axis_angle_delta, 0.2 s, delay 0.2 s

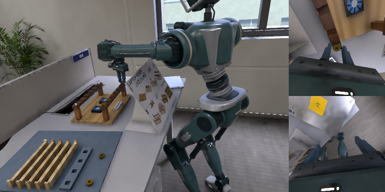R 326 -133 209, 0 0 -100, 0 -100 0, 110. L 479 263 130, 1 0 -100, 100 7 1, 32. Base. Camera -602 930 605, 71 -55 -43, -64 -76 -9

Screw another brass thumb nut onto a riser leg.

right position: 0.0 0.0 0.0
left position: 0.0 0.0 0.0; rotation: 0.00 0.00 -1.00 18.7; gripper: 1.6
base: 0.0 0.0 0.0
